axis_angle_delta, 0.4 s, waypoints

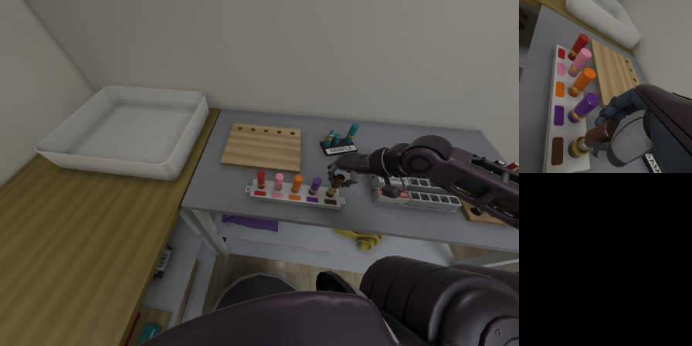R 337 -302 94, 1 5 -100, 84 54 4, 16, tips 11 24 104, 20 52 104, 4 54 105, -9 36 47, -18 35 43. Head -14 54. Camera 120 -21 526, 56 -14 -81, -25 -97 0

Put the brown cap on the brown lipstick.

position: 0.0 0.0 -1.1; gripper: 0.2; thumb: 0.2 1.4 -0.4; index: -0.2 -0.7 -0.2; middle: 0.0 -0.6 -0.3; ring: 0.0 -0.1 0.0; little: 0.0 0.0 0.0
